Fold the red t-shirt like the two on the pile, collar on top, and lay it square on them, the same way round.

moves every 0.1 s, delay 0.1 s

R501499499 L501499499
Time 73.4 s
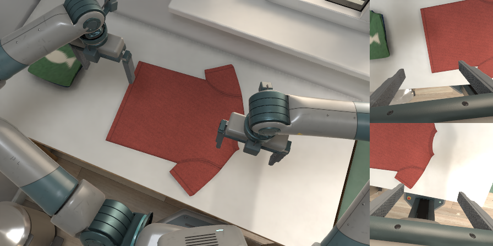C569 R539722313500600500594500467128e621670303 L446727374500600500595500467128e377676326

B499504500
B495515500
B491530500
R495499498 L495500498 B487543500
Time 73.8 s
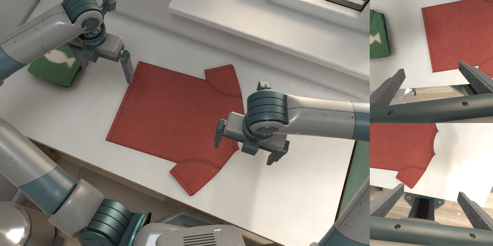C569 R536722314500600500594500467128e619670303 L443726374499600500594500467128e375676326

B484552500
B483556500
B483555500
B485549500
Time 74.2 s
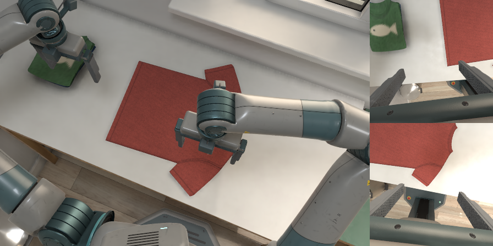C569 R514722314500600500594500467128e597670304 L421727375500600500595500467128e353676327

B488540500
B492527500
B496512500
hold
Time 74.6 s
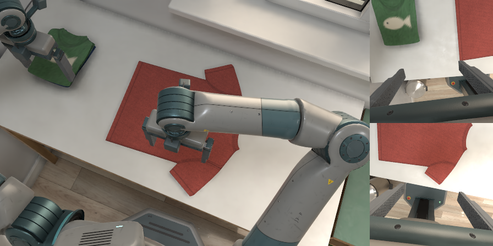C569 R495722315501600500594499467128e579670304 L402727375501600500595499467128e336676328

hold
B500500500
R496500499 L496501499
Re499497504 L496501499e498498501
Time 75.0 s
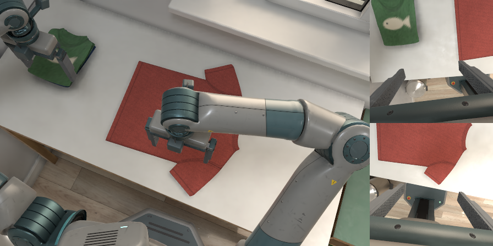C569 R497722315500600500594500467128e579670304 L404726375500600500594500467128e335676328

Re501495504 Le498494502
Re503493505 Le498490503
Re503492506 Le497489503
Re502491507 Le496487503
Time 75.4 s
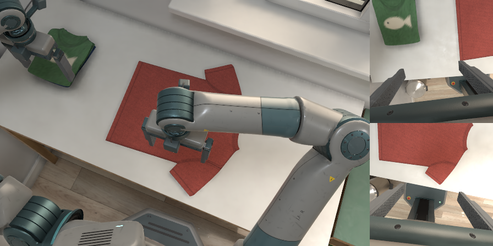C569 R495722315500600500595500467128e578669305 L403727375500600500595500467128e334675328

Re502489508 Le496486503
Re502489508 Le496484503
Re502489508 Le497484504
Re502489508 Le497484504
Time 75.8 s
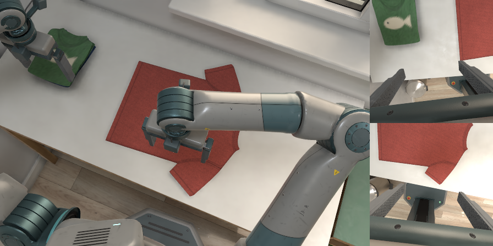C569 R496722315500600500594500467128e579665307 L403727375500600500595500467128e333670329

Re502489508 Le497484504
Re502490507 Le498485503
Re501491506 Le498486503
R501499498e501493505 Le499488503
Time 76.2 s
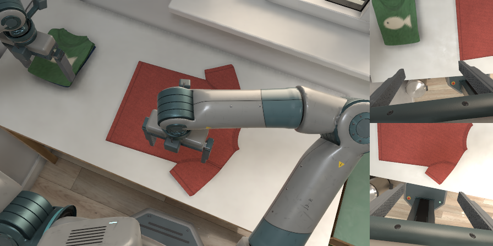C569 R496722315500600500594500467128e580661309 L403727375500600500595500467128e332665330

Re501494504 L501498499
R501498499
hold
hold
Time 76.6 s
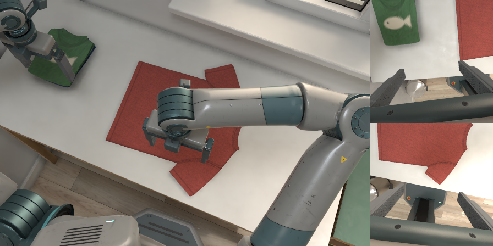C569 R496722315500600500594500467128e580659310 L403727375500600500595500467128e331662330

hold
R502508496500500500493 L509506490500500500493e502506506
R503519493500500500484 L518515482500500500484e503512511
R504530491 L528526475e507517518
R505536490500500500489 L534532471500500500489e511515521
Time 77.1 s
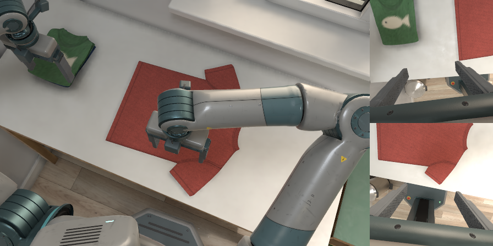C569 R496724314500600500594500467112e580660311 L405729373500600500595500467112e331663331

R505541489 L537537468
R505545488500500500487 L538540466500500499487
R506548488 L538542464
R505550488501499500487 L538544465500500499487
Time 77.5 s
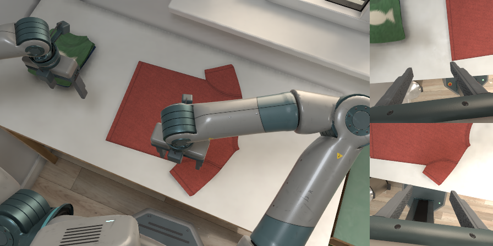C569 R497737312501600499594499467088e582667313 L416740365500600500595500468088e336666338

R505552489e504538508 L537546466
R505552489501499500487e503538507 L535547469500499499487
R505552490e502540506 L532548471
R504551491500500501488e502542504 L529547474500499499488
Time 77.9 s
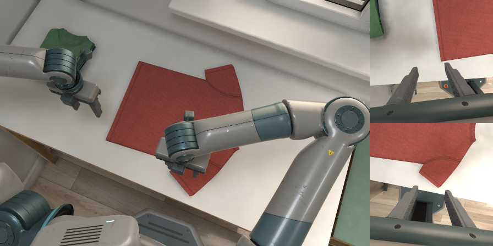C569 R499753309501600500595499468062e582679316 L427755354500600500595500468062e345667347

R503549492 L525546477
R503547493500500501490 L522544480500500499490
R503544494 L517542483
R502541495 L513539486
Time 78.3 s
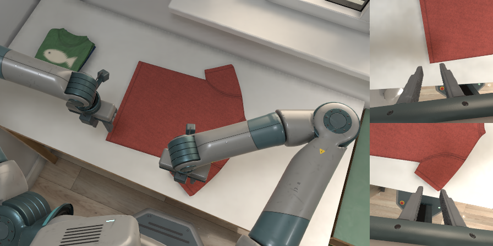C569 R500768306500600500595500468040e583692318 L435768348500600500595500469040e357671357

R501537496 L510536490e516535514
R501534497 L507533493e511534511
R501530498 L505529495
R500525498 L503524497
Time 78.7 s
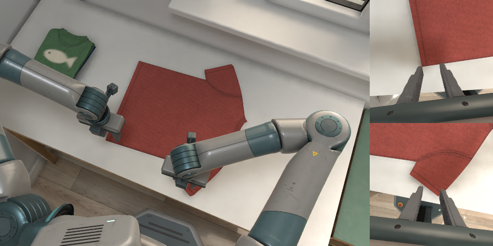C569 R501782305500600500595500468040e583703317 L439782344500600500595500469040e363681363

R501517498 L502516498
R500508498501499500500
hold
hold
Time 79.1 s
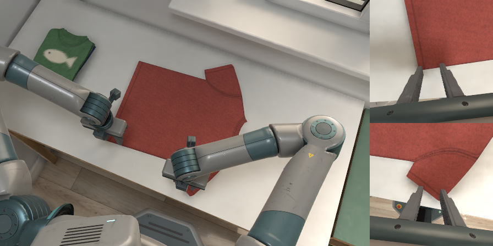C569 R501789305500600500595500468040e583709317 L440788343500600500595500469040e365686364

R500500499500500500500
hold
hold
hold
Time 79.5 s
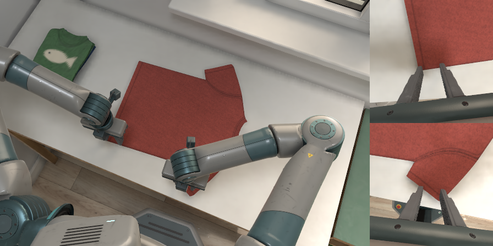C569 R500789305500600500595500469040e583709317 L440789343501600500595499469040e365687364

R501499498 L500499498
L500498498
R501498498
hold
hold
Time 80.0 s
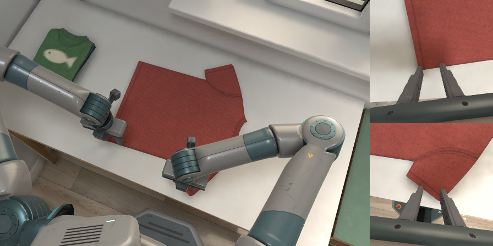C569 R501789305500600500595500469040e583709317 L440788343501600500595499469040e365686364

hold
R500503499 L501503499
R500506499 L501506499500499501500
R501508500e500503499 L501509500
R501508501 L500510500
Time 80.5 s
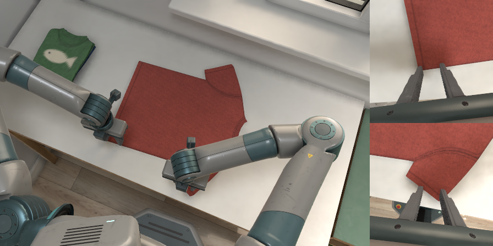C569 R501790305500600500595500469040e583710317 L440789343500600500595500469040e365687364

R501506501 L500507500
hold
hold
hold
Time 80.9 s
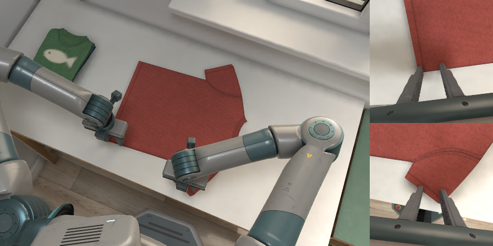C569 R501792305500600500595500469040e583710317 L440792344500600500595500469040e366689365

hold
L501500499
R500501499 L501501499
L501502499
R500502499 L500502499
R500502499 L500502499
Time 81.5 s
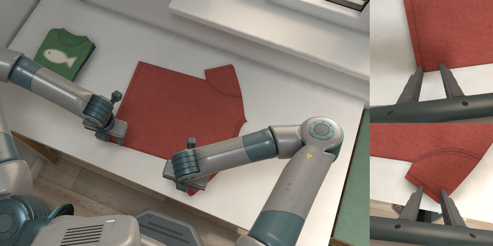C569 R501792305500600500595500469040e583711316 L440792344500600500595500469040e366689365

R501503499 L500502499
R501503499 L500503499
R501503499
R500503499500500500495 L501503499500500500495
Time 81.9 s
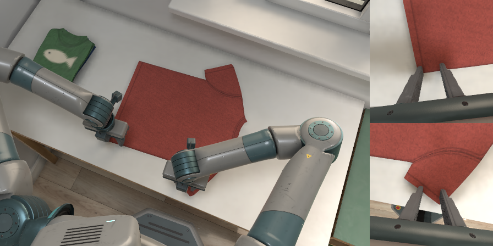C569 R501793305500600500595500469040e583711316 L440793344500600500595500469040e366690365

L501502498
hold
L501501499500500500500
R500502499500500500496 L501501499500500500496
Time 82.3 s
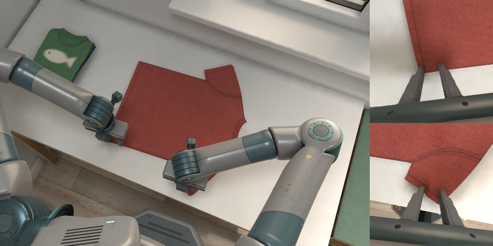C569 R501793305500600500595500469036e583712316 L440793344500600500595500469035e366690365

hold
R501501499 L501502498
L501501498
R501501499500500500495 L501501498500500500496
hold
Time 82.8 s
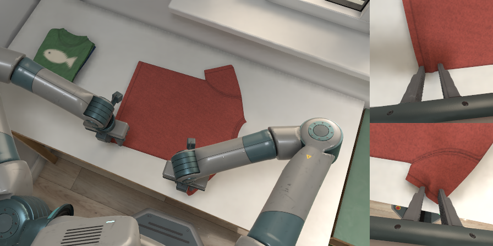C569 R501793305500600500595500469032e583712316 L440793344500600500595500469031e367690365

R500502499 L501501499
hold
R500502499500500500496 L501501499500500500495
L502502498
R501501498
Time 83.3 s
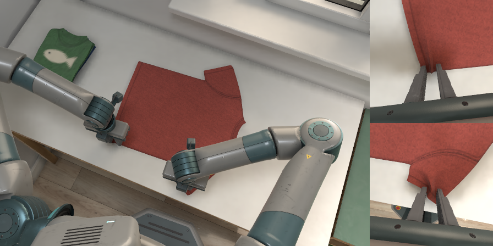C569 R501793305500600500595500469024e583712316 L440793344500600501595501469023e367690365

L501501499
R501502499499500500496 L501501499499500500497
hold
hold
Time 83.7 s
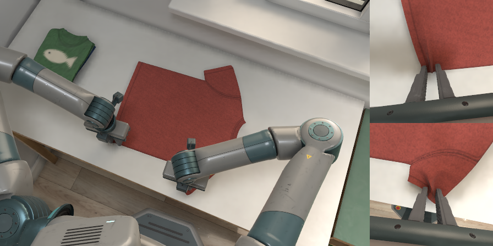C569 R501793305500600500595500469020e583712316 L441793343500600501595501469020e368690366

hold
R500501499500500499495 L501502499500500500495
hold
L501501498
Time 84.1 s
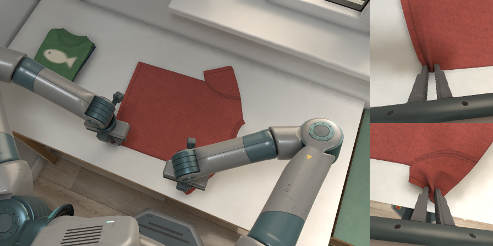C569 R501793305500600500595500469015e583712316 L441793343500600500595500469016e368690366

R501502498500500500500
R501502498500500500497 L501501498500500500496
L501502498
L501502499
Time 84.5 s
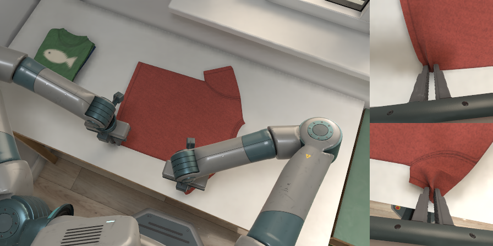C569 R501793305500600500595500469012e583712317 L441793343500600500595501469012e368690366

L501501499
R501501499500500500495 L501501499500500500495
L502501498
R501502499 L502502498
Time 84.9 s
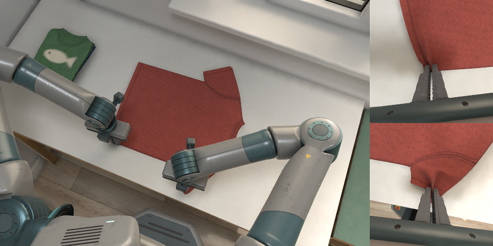C569 R501793305500600500595500469005e583712317 L441793343499600501595501469006e368690366

hold
hold
L501501499
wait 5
L501502499
hold
hold
L501501499
hold
hold
hold
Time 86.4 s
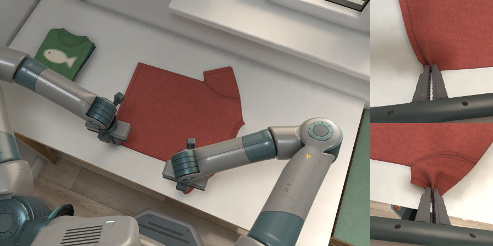C569 R501793305500600500595500469005e583712316 L442793343499600501595501469006e369690366

hold
hold
hold
L500502499
hold
hold
L501501499
hold
hold
hold
L501502499
hold
L500501499
hold
hold
hold
L501502499
hold
hold
L500501499
hold
hold
hold
L501502499
hold
hold
L500501499
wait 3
L501502499
hold
hold
L500501499
hold
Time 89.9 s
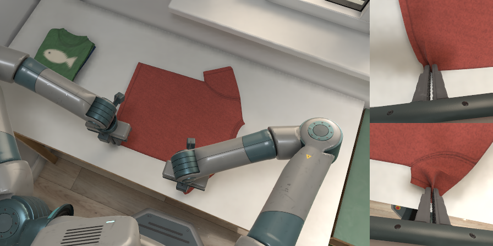C569 R501793305500600500595500469005e583712316 L442793343499600501595501469006e369691366

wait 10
R501497500498500500500 L501499499498500501500
R502492502497500501500 L501497500496500501500
R502486504495500502495 L501495501494500502500
R503482506495500502500 L501492503493500502500
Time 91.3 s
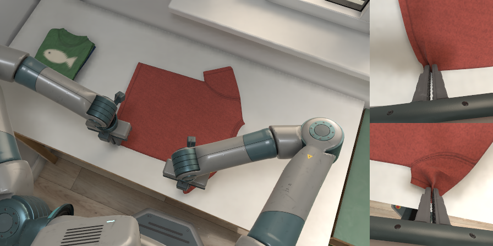C569 R501792306500600498595500469005e584711316 L442793343499600498595501469006e369690366

R503479508494500502500 L502490503492500502500
R504478511493500502500 L502489504491500503500
R506477515492500503500 L502489505490500503500
R507477518492500503500 L503489507490500503500
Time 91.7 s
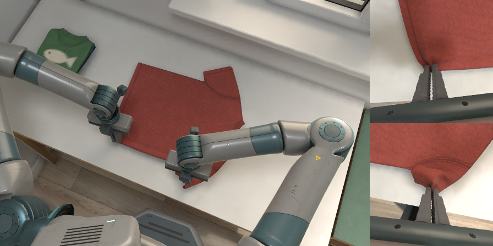C569 R502786309498600491595500469004e587706315 L442790345496599489595500469006e369688366

R508478522492500503500 L503489509490500503500
R509478525492500503500 L504489510489500504500
R510480529491500503500 L505489512489500504500e514496505
R511481532491500503500 L506490513488500504500e515498506
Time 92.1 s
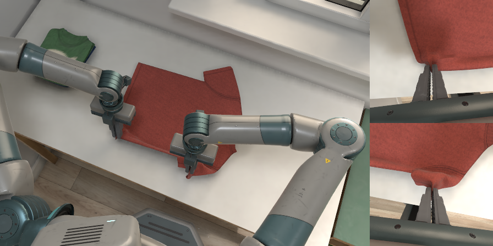C569 R504780315495598483595500469004e590701312 L443787347493598479595500469006e370686366

R513484535491500503500 L505491514488500503500e514501505
R513487537491500503500 L505493514487500503500
R514491539490500503500e494501505 L505494515487500504500
R514494540490500503500e491504507 L506495515487500504500
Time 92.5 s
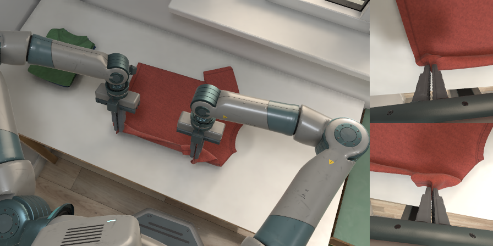C569 R508774328491596472595500469004e591700312 L444785352489593465595500469006e374686368

R514498540490500503500e488507509 L506497516488500504500
R514501539491500503500e485508511 L506499516488500504500
R514506537491500503500 L505501515488500504500
R513509535491500503500 L505502514488500504500
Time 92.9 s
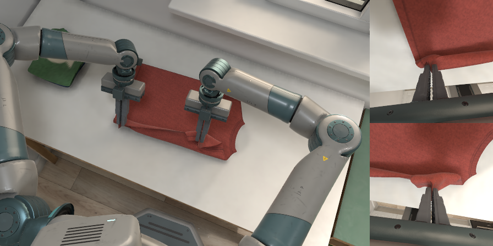C569 R513774341488591461595500469004e588701314 L446784358485586452595500469006e381689370

R512512533491500503500 L504503513489500504500
R511513530492500503500 L504504512489500504500
R510515526492500503500 L504505510489500504500
R509517523493500503500 L503505509490500503500
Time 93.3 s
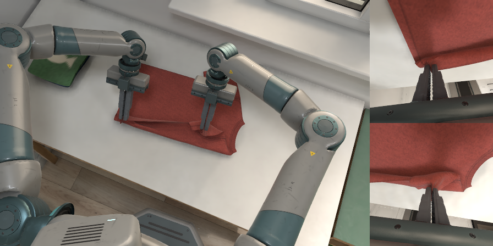C569 R517778351484586452595500469004e582705318 L447785362481579441595500469006e388694372

R507518519493500502500 L503505507490500503500
R506518516493500502500 L502505506491500503500
R505517512493500502500 L502505504491501503500
R504516510494500502500 L502505503492501503500
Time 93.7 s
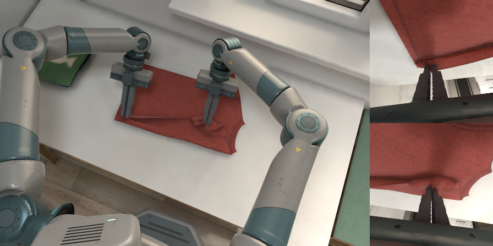C569 R519783358482581444595500469004e574711322 L448787365479571433595500469006e395700374

R503515507495500501500 L502505502493500502500
R503513505496500501500 L501504501494500502500
hold
L500501499
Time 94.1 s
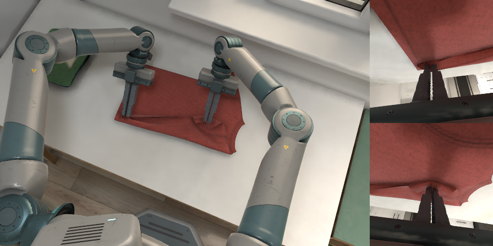C569 R520788361480577440595500469004e567716325 L449789366477565427595499469006e400704374

R501501499
hold
hold
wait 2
R500496498498500500500 L500498499498500501500
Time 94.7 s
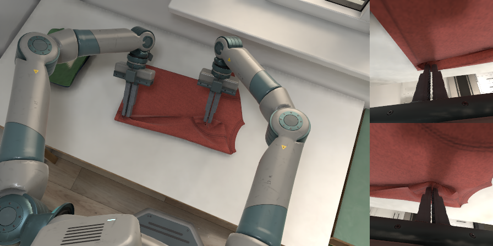C569 R520789361480577439595500469004e566717325 L449789366477564427595499469006e401706374

R500493497496500501500 L500496498496500502500
R499490496494500502500 L499494497493500503500
R499489494493500502500 L499493496492500503500
R497490491492499502500e486501505 L499493495491500503500e518510499
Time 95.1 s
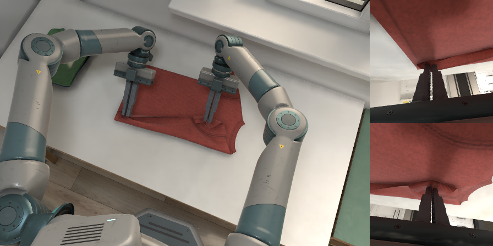C569 R520787360479574436595500469004e564717326 L449788366476560424595500469006e403707374

R497491488491499503500e485501506 L498493495490501503500
R496494487491500503500e486502505 L498495495490501504500
R496497487491500503500e485506505 L498497495489500504500
R497501488491500503500e483510504 L498500494489500504500
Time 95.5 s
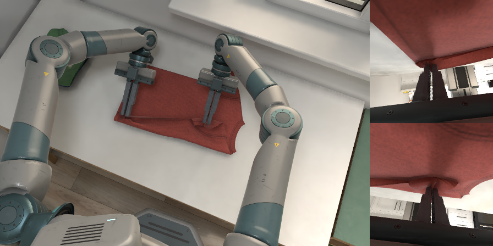C569 R519785357477567429595500469004e562717327 L448786365473551418595500469006e407709374

R497504490491500503500e479513504 L498502495490500504500
R498506492492500502500e478511505 L499502495491501503500e523516496
R498506494494500502500e477508506 L499502497493501503500e524510498
R499504496496500501500
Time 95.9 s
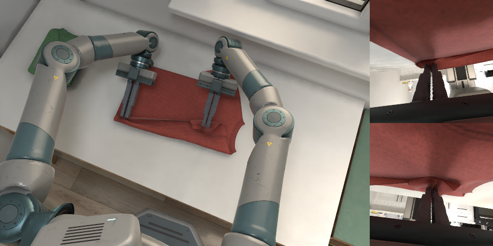C569 R518786355475559423595500469004e557720328 L447787364472540413595500469006e412715373

L500500498498500501500
hold
hold
hold
